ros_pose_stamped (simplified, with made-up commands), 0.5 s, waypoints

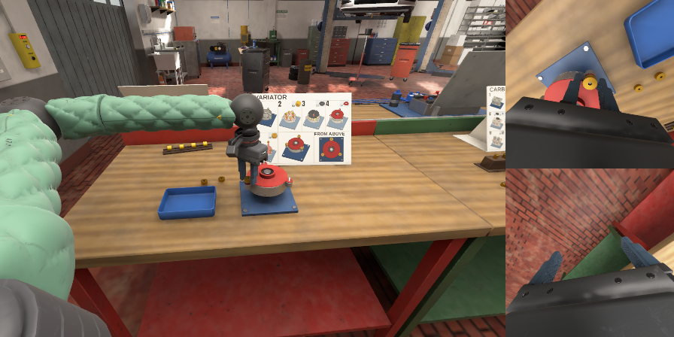R 660 -560 223, 0 0 -100, 0 100 0, 110. L 615 347 111, 0 0 -100, 14 99 0, 32. Head 31 32. Camera 137 45 504, 72 43 -54, 51 -86 0
right_pose: {position: {x: 0.6603, y: -0.5598, z: 0.2234}, orientation: {x: 0.000, y: -1.000, z: 0.000, w: 0.001}}
right_gripper: {position: 0.1100}
left_pose: {position: {x: 0.6149, y: 0.3467, z: 0.1106}, orientation: {x: 0.071, y: 0.997, z: -0.001, w: 0.001}}
left_gripper: {position: 0.0315}
head: {pan: 0.536, tilt: 0.560}

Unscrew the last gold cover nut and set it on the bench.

right_pose: {position: {x: 0.6603, y: -0.5594, z: 0.2235}, orientation: {x: 0.000, y: -1.000, z: -0.001, w: 0.001}}
left_pose: {position: {x: 0.6153, y: 0.3469, z: 0.1101}, orientation: {x: 0.252, y: 0.968, z: -0.002, w: 0.000}}
left_gripper: {position: 0.0000}
head: {pan: 0.535, tilt: 0.560}
